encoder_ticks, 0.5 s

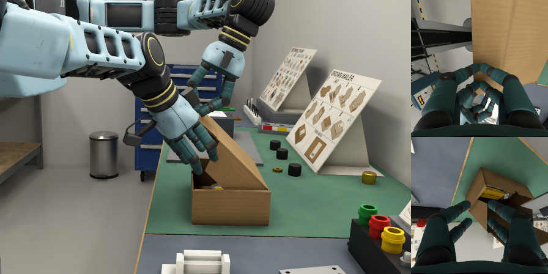R joints 69 75 -86 141 -127 52 140, 412 -144 145, 47 38 -80, -46 87 15, 28, tips 18 -23 131, 19 22 131, -19 22 131, -19 -22 131. L joints 91 2 -86 66 -68 104 67, 416 -44 220, -40 0 -91, 91 0 -40, 0, tips 19 7 131, 19 -6 131, -19 -7 130, -19 7 130. Torso joints 766. Base. Camera 383 -914 357, 5 97 -22, 100 -4 4
2831,2905,1075,3657,607,2640,3636,28,18,-23,131,19,22,131,-19,22,131,-19,-22,131,3088,2071,1067,2801,1270,3229,2816,0,19,7,131,19,-6,131,-19,-7,130,-19,7,130,766,0,0,2048

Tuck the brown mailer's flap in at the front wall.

2877,2845,1141,3366,1069,2625,3238,78,18,-48,131,19,48,131,-19,48,131,-19,-48,131,3051,2143,1021,3023,1190,3106,2929,0,19,4,130,19,-2,129,-19,-3,129,-19,3,129,766,0,0,2048
